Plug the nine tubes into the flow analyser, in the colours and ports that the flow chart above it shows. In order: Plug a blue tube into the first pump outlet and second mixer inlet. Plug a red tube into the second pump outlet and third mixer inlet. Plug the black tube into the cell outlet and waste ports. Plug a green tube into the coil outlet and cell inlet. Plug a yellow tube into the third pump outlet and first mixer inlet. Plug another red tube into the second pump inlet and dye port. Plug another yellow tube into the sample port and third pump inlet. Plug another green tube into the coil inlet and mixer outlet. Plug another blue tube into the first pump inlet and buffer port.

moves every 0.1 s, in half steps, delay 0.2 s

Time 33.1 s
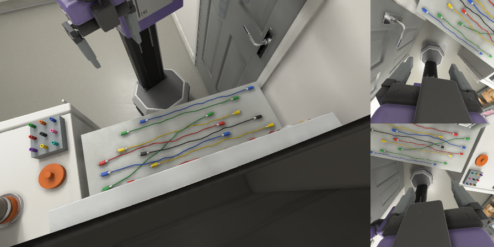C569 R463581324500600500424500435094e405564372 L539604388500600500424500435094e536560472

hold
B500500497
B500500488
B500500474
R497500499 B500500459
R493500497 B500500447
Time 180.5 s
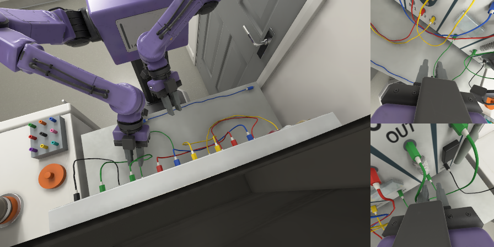C569 R460650278493578437401499510022e391572335 L494649324533578446429484432022e534560394

R475490599501546502500 L608528574510450496500
R474496597501546502500 L615534562510450496500
R474502594501544502500 L619540557510450496500
R477508590500544500500 L621542554507450496500
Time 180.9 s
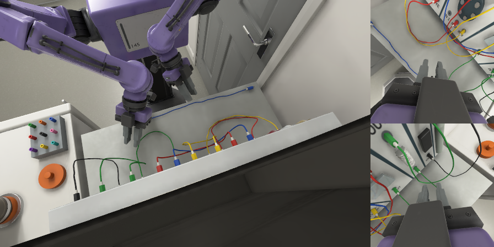C569 R456647294476577441407499537022e395566341 L511653338548579461450488414022e538558400

R477516588500544500500 L623544553507452496500
R481524583500544500500 L625548551507452496500
R485536578501542502500 L626550553508454497500
R491544572501542502500 L626552553508454497500
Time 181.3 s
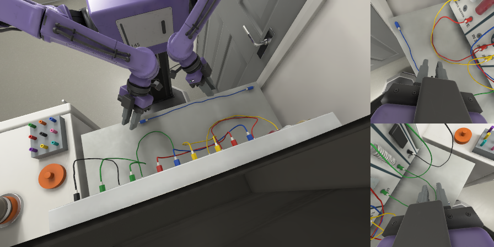C569 R451649309462577449419500559022e400564343 L532660347558579479476492403022e545560402

R496556564501540502500 L623552557505458497500e537516510
R501564558500540500500 L620552559505460497500
R504576552500540500500 L618552563505464497500
R510586546500540500500 L613554563505464497500
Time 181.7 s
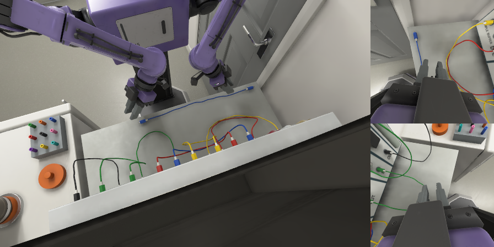C569 R450658321450576459436499577022e409567340 L553669356562579497501496400022e552563403

R515594538500538500500 L609558561505466497500
R518598529500536500500 L602560556505466497500
R517592515502532499500 L583558542505470497500
R513580506502528499500 L561552525505474497500
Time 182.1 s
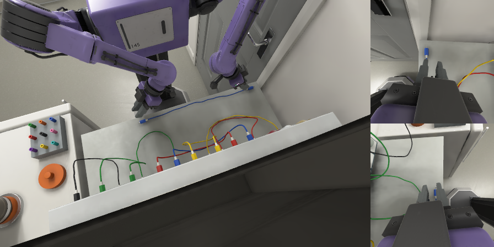C569 R452673328442576471455500589022e421577333 L571678367562578512521498402022e559567404

R509552499501518497500 L534536512
R503526498 L514520503502492499500
R500506500499502498500
hold
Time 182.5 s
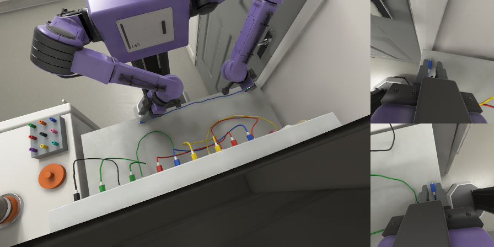C569 R454684328439576479467499595022e426586328 L579685370561577521532500405022e563572401

hold
hold
R501500497 L502500499
L501498502
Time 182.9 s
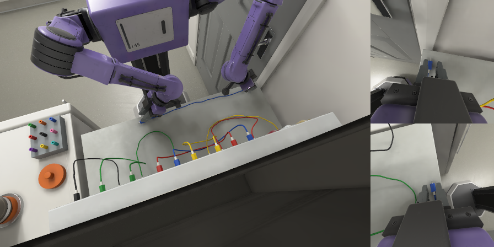C569 R454684329439577479467500595022e426586328 L579685370561577521533500405022e563572400

L499496506
L498494508
L498494508
hold
